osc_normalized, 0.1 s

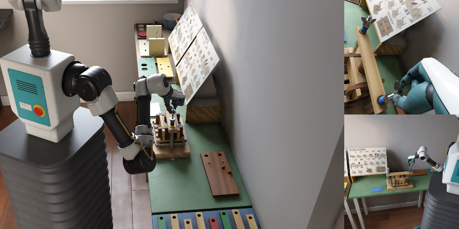R 386 -322 260, 5 -3 -100, 97 -25 6, 3, tips 15 35 124, 16 61 125, 6 45 63, -10 43 56, -22 42 50. Base. Camera -898 -841 1195, 76 31 -57, 40 -92 3

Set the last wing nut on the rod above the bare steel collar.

[0.001, 0.000, -0.016, 0.000, 0.000, 0.000, 1.00, 0.000, 0.000, 0.000, 0.000, 0.000, 0.000, 0.000, 0.000, 0.000, 0.000, 0.000, 0.000, 0.000, 0.000, 0.000, 0.000, 0.000, 0.000]
